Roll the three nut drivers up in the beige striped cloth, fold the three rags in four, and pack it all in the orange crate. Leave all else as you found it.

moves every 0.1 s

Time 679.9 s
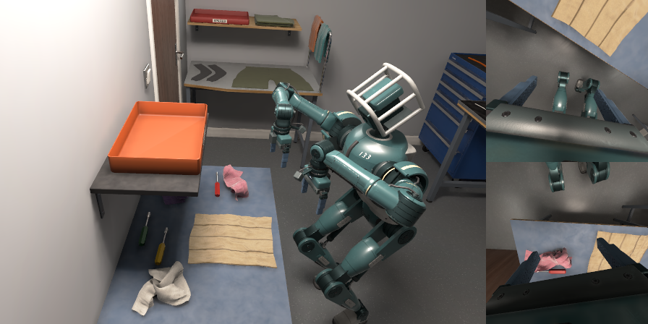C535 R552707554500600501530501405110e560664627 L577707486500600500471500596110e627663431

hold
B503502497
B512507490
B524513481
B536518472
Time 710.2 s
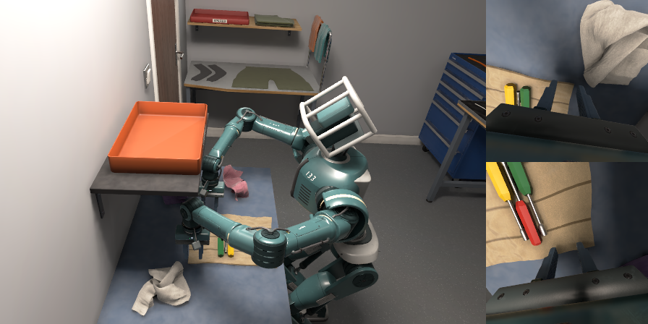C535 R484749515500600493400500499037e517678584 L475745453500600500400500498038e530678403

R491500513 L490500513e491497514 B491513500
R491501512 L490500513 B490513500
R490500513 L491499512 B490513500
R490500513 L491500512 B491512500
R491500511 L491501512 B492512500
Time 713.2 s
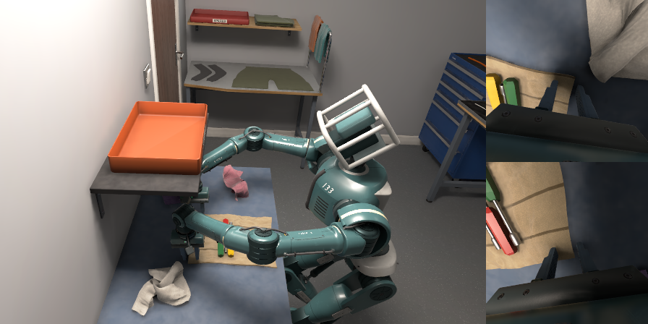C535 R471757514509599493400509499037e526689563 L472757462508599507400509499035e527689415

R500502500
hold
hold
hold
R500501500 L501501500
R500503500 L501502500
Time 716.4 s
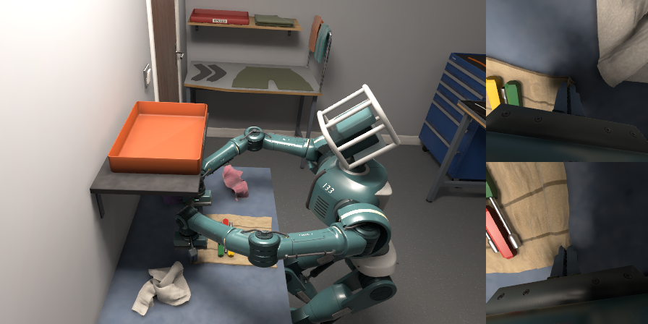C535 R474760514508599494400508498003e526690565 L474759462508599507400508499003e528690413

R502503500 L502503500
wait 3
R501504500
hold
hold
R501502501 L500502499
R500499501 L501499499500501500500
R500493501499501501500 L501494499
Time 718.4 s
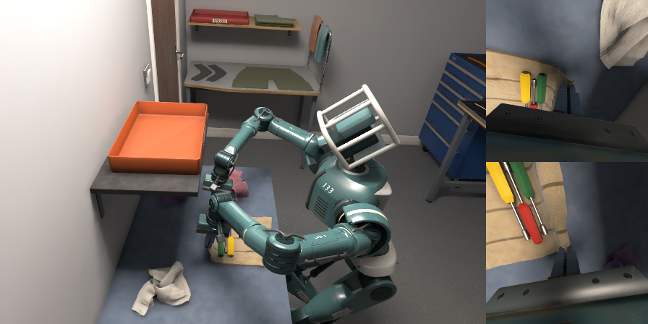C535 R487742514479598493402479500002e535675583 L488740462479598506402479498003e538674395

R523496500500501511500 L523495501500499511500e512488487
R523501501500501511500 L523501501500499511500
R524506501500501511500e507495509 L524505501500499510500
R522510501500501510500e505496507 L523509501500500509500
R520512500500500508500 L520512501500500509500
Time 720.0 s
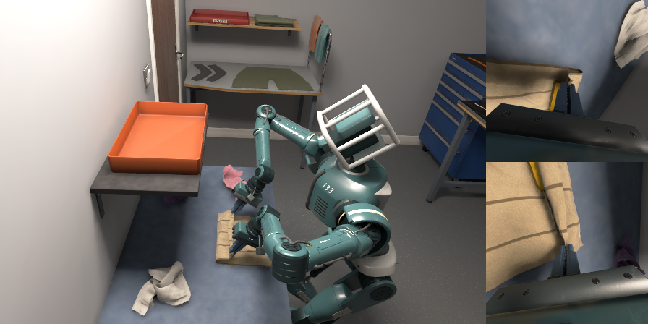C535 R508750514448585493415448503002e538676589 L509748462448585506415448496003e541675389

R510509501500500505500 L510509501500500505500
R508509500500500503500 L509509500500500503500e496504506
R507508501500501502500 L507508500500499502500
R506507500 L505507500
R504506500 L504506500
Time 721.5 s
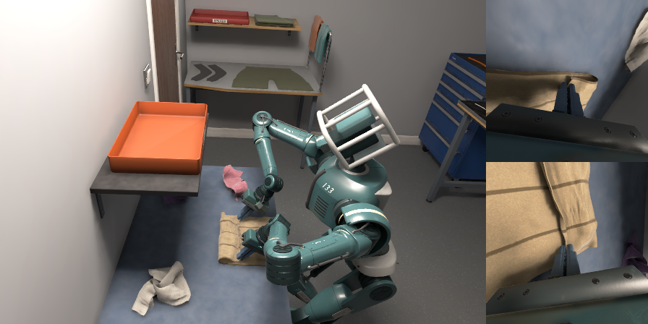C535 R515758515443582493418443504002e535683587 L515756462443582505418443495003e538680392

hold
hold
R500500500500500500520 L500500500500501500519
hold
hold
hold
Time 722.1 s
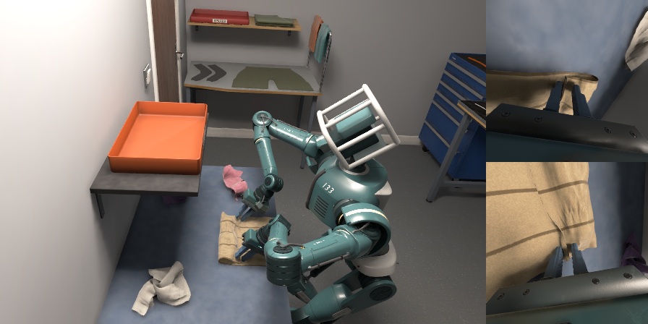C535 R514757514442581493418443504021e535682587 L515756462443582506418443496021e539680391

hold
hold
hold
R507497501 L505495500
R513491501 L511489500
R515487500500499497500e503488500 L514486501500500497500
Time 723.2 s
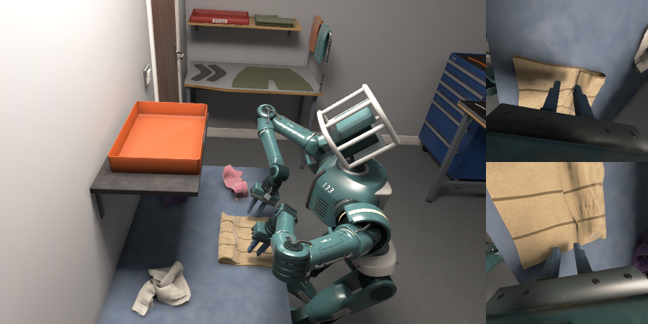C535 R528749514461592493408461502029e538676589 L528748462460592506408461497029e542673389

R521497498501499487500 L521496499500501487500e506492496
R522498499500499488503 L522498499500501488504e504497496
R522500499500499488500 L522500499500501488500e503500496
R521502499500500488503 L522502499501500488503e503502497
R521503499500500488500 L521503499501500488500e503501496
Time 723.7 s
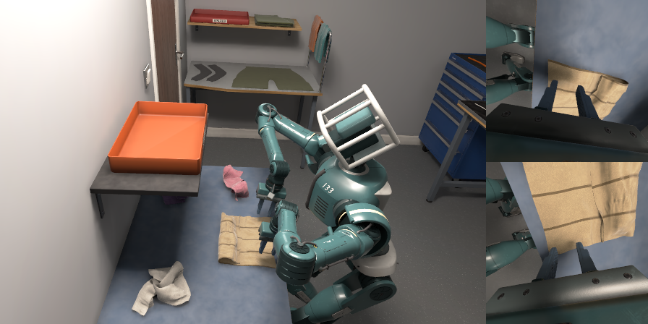C535 R540749514483598493401483501036e539674589 L541747462483598507401483498036e545671386

R520503499500499489500 L520504499500501489500e501503496
R513503499500499493500 L512503499500501493500
hold
R500500500
L500500500
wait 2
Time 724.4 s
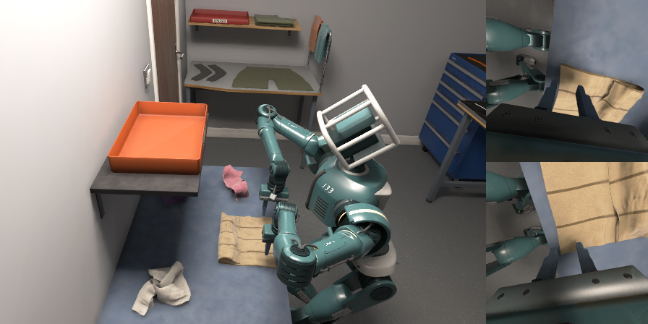C535 R545750513491599493400491500036e539676589 L545748461491599507400491499036e545673385

R501507500 L501507500
R503514500 L501514500
R504516500e495506495 L501516500
R504516500 L502516500
R504516500 L502516500
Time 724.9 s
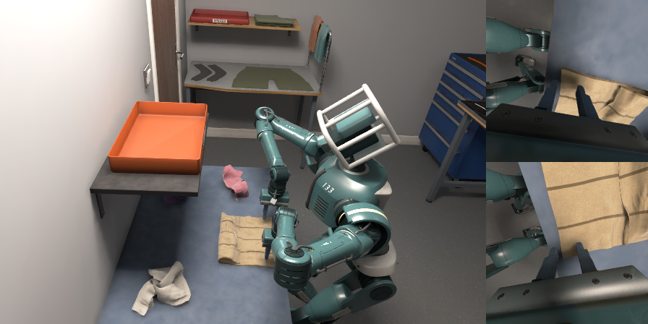C535 R546756513491599493400491500036e537679588 L546755461491599507400491499036e543676386

R503515500 L501515500
R501508499 L501509500
R500503500
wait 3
R500502500 L500501500
hold
R500501500 L500502500
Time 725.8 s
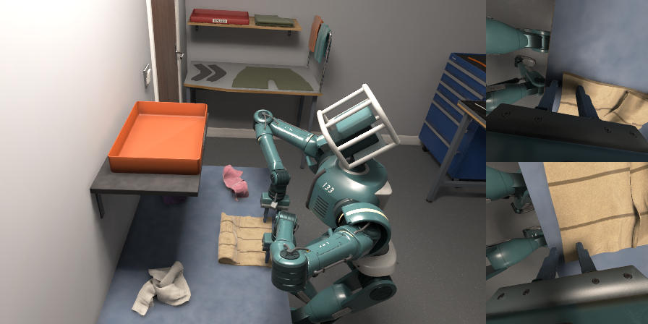C535 R547759513491599493400491499035e536681587 L546759461491599507400491499036e542679387

hold
hold
R500502500 L500501500
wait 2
R500501500 L500502500
R500501500500500500496 L500502500500500500495
R499502500 L499502500
R497501500500500500494 L498502500500500500491
R496501500 L495501500
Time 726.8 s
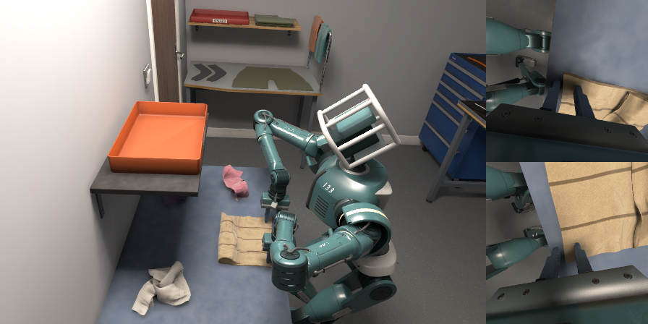C535 R547760513492599493400492499027e536681587 L546759461493599507400493499027e542679387

R496501500500500501495 L496501500500500501495
R496501500 L497501500
R496501500500500501495 L497501500500500501495
L496501500
R496501500500501500494 L497501500500500500495
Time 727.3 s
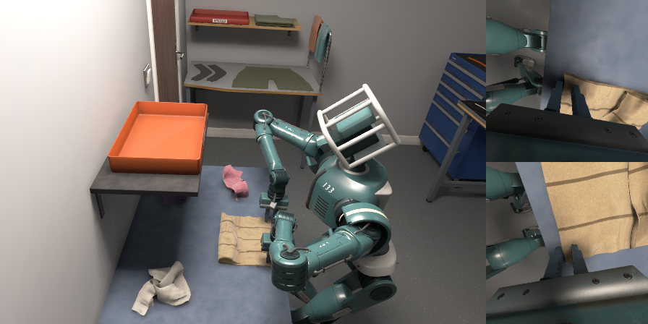C535 R546760513492599493400492499014e536681587 L545759461491599507400492499014e542679387

R496502500 L496502500
R496501500500500501493 L496501500500500500493
R495501500500500501493 L495501500500500501493
R496501500 L496501500
hold
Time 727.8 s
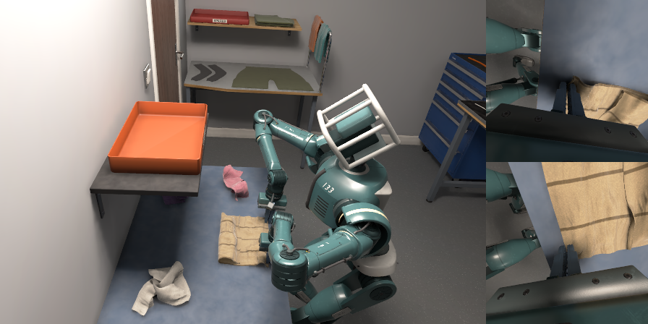C535 R544760513492599493400492500004e536681587 L543759461491599507400491499005e542679387

L499502500
R500502500
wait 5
R499501500 L501500500
R497500500500499500500 L502497501
R497494500 L501491501500499499500
R497486500499500499495 L499485500500499499495
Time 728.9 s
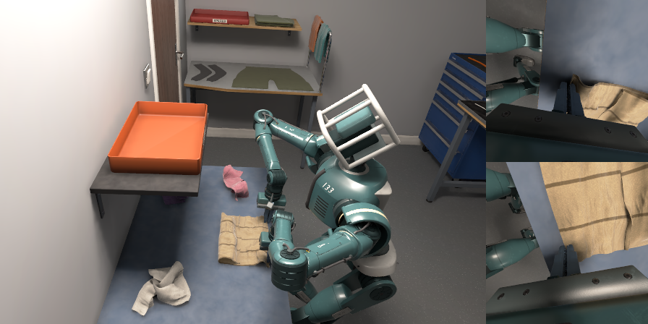C535 R543759513491599493400491499003e536681588 L543757462492599507400492498004e542678387

R496480499 L496480500
R494478500500500498500 L493478500500500498500
R491476500500499497500 L490477500501500497500
R488477499500499496500 L488478500500501496500
R492487500 L492487500
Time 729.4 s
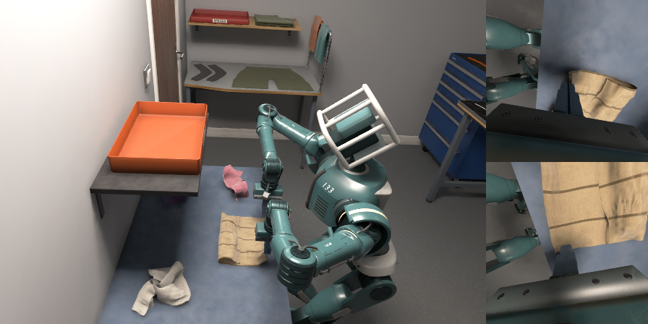C535 R539748513495600492400495499000e540675591 L540746461495600507400495498001e545673385

L498496500500500499500
R500500500
hold
R500500500 L500500500
R500500500500500500524
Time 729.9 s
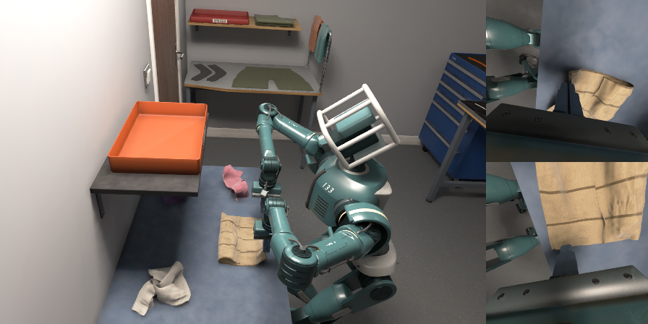C535 R538746513497600493400497499000e540675591 L539744462497600507400497498001e545672385

R504503500
R509507499500500499536
R510510498
R510510498
R509511499
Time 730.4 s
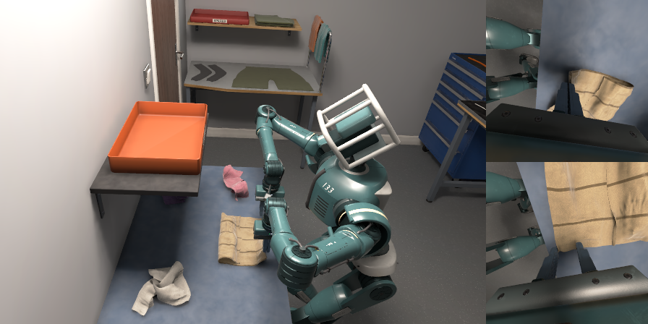C535 R543750512498600492400497498036e539676590 L539744461497600507400497498001e545672385

R507513500501500499500
R505513500
R504513499
R503514499
R502514500
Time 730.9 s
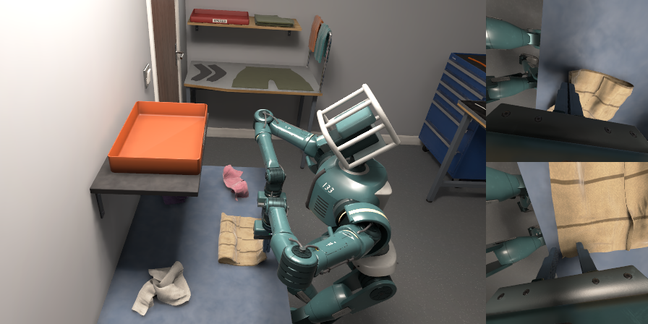C535 R545757512498600493400498498036e536681587 L539744461497600507400497498001e545672385

R501509500
R500503500
hold
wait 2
R500501500
hold
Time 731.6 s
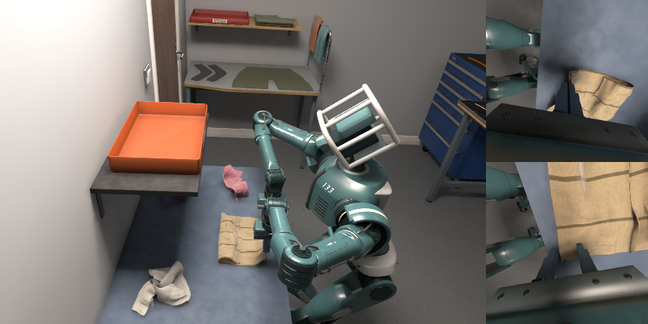C535 R545759512498600493400498499036e536682587 L539744461497600507400497498001e545672385

R500502500
R500502500
R500502500
R500502500
R500502500
R500503500
hold
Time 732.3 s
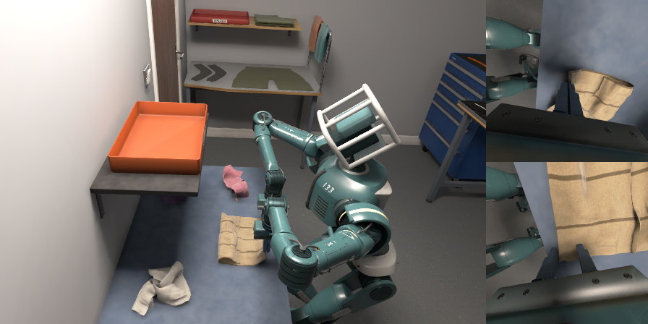C535 R545760512498600493400498499036e536683587 L539744461497600507400497498001e545672385

R500502500500500500495
hold
hold
hold
R500502500499500499496
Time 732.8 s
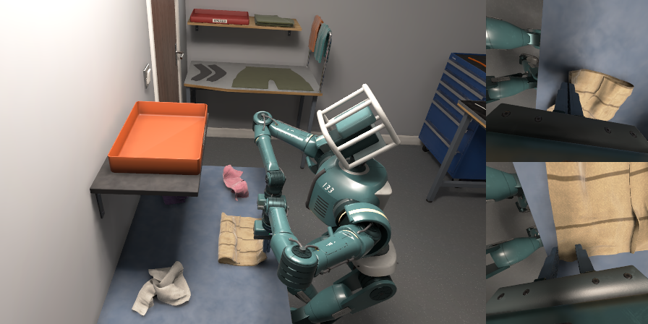C535 R545760512497600493400497499028e536683587 L539744461497600507400497498001e545673385

hold
R501502500500500499496
R500502500
R500502500500500499496
hold
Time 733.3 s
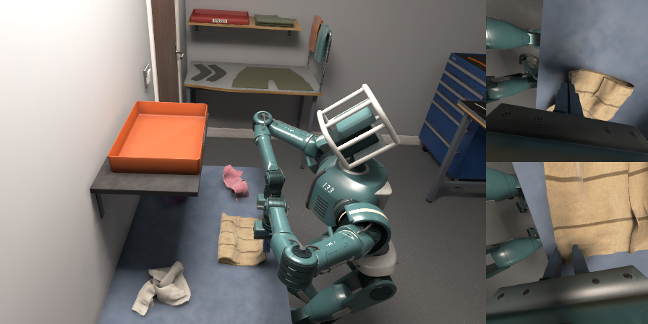C535 R545760512498600493400498499020e536683587 L539744461497600507400497498001e545672385

R501502500500500499496
hold
R500502501500500500495
hold
R501502500500500499494
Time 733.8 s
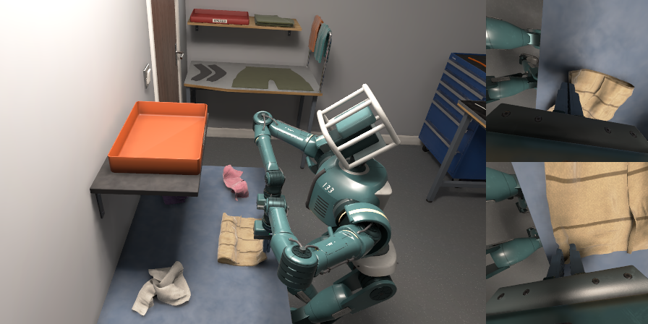C535 R544760512498600493400498499008e536683587 L539744461497600507400497498001e545672385

R500502500500500499494
hold
hold
hold
R500502500500500500490
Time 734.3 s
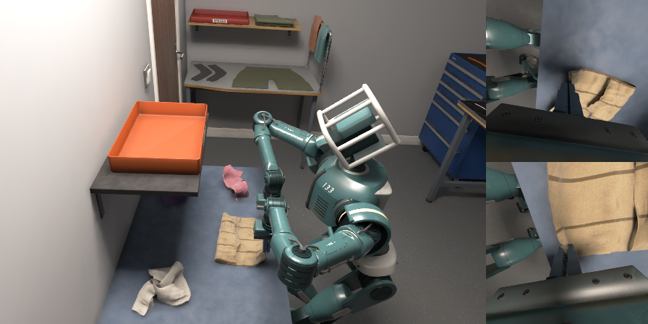C535 R544760512498600493400498499003e536683587 L539744461497600507400497498001e545672385

hold
hold
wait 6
R500499502
R499495502500500499500 L500500501
R498487501 L499498501
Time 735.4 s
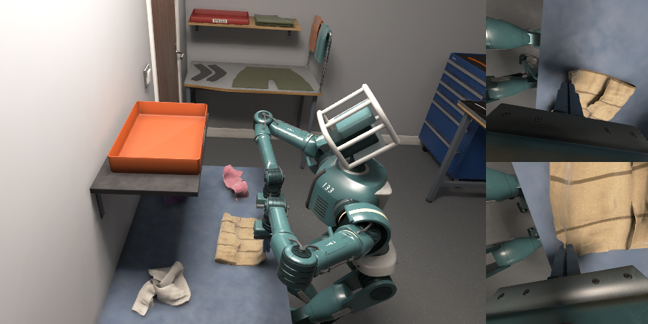C535 R544758513499600493400499499003e536682588 L539744462497600507400497498001e545672385

R495480501 L498496500
R492476500 L496495500
R488475500 L494494500500500499500
R485476500500500499500 L492490500500501498500
R483477499500500498500 L489486500500500497500
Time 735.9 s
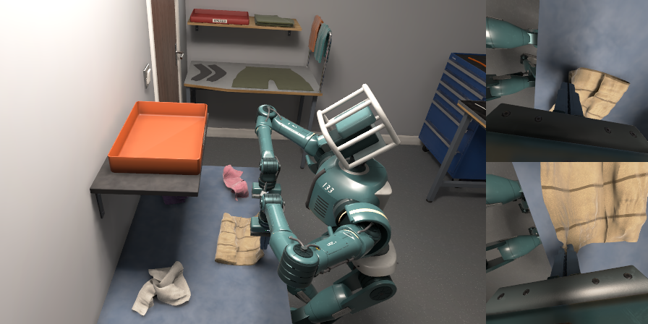C535 R538745513500600493400500499003e539676590 L535740462499600507400499499001e546671385

R479478499500500498500 L485484499500500497500
R476480500500500498500 L481483499500500498500
R474483500500500497500e500493497 L476482499500500497500
R473486499500500496500 L473484500500500496500
R472490499500499496500 L471488500500500496500
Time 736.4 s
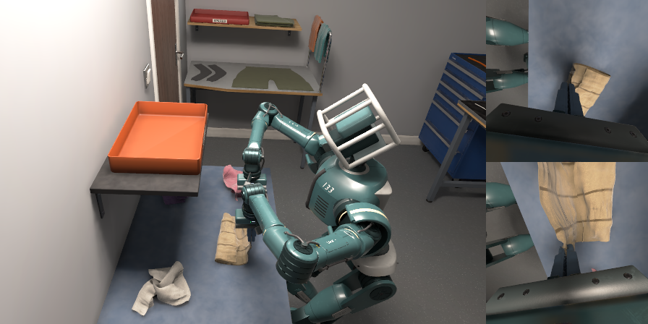C535 R524735512506600493400506499003e539673589 L523730462506600507400506499001e545670386

R472493500500499496500 L470492499500501496500
R472497500500500496500 L469497499500501496500
R472500499500500496500 L469501499499500496500
R472504499501500495500 L469505499499500495500e488504516
R473508499501499494500 L470510499500500494500e488506517
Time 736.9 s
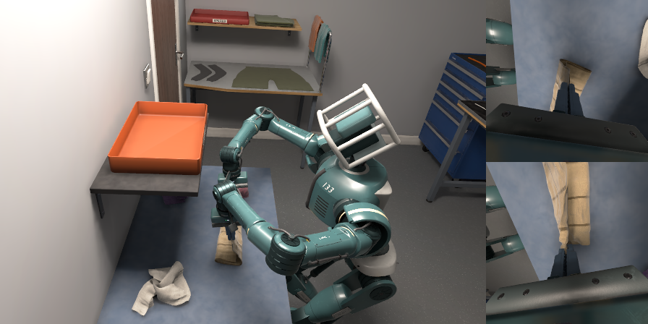C535 R508735512516599494401516498003e535676583 L506730461515599507401515500001e539672394

R474512500500499494500 L471514499500500494500
R475515500500500494500 L473518499500501494500
R477516500500500494500 L476520499500501494500
R479518499500500493500 L479522499500500494500
R483519499500499493500 L483522499500500494500
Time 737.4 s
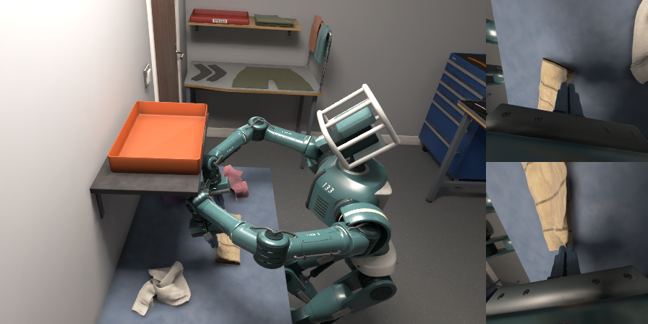C535 R496744512529595493404529497003e529683573 L492741461528596507404528501001e532680405

R487519500500499494500 L486521499500500494500
R493511500 L492513499
R498503500 L498504500500500499500
hold
hold
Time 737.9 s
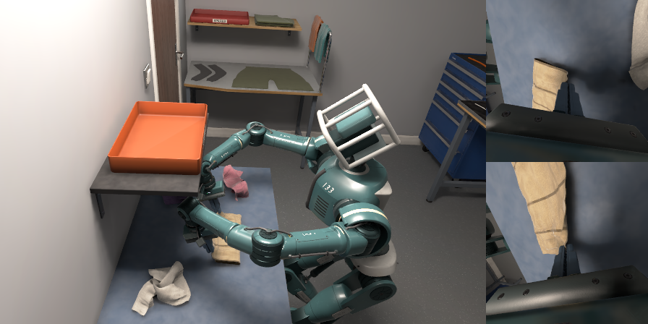C535 R493748512533594494406533496003e527687569 L490745461532594507405532501001e529684410

hold
R494503500 L495503500
R489505500 L489506500
R487506500 L487507500
R487504500 L487505499
